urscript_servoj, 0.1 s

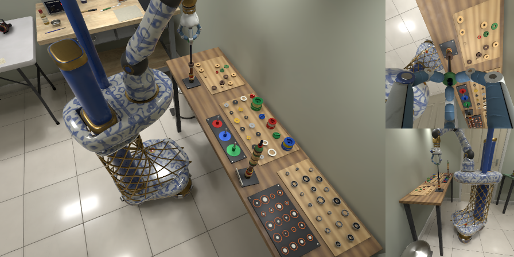R joints 60 31 89 120 -37 65 111, 407 63 1067, 1 -3 -100, 43 -90 3, 25, tips 0 -20 132, 18 10 133, -18 10 133. Torso joints 587. Base. Camera -250 -774 1760, 37 46 -81, 77 -63 -1
servoj([1.0431, 0.5449, 1.5459, 2.0988, -0.6405, 1.1274, 1.9352])
rq_move(211)
set_thumb([0.000, -0.020, 0.132])
set_index([0.018, 0.010, 0.133])
set_middle([-0.018, 0.010, 0.133])
set_torso([0.587])
set_base([0.000, 0.000, 0.0000])

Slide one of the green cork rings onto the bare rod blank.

servoj([0.9668, 0.4894, 1.4965, 2.1375, -0.6799, 1.0876, 2.0084])
rq_move(237)
set_thumb([0.000, -0.018, 0.130])
set_index([0.014, 0.008, 0.131])
set_middle([-0.014, 0.007, 0.130])
set_base([0.000, 0.000, 0.0003])
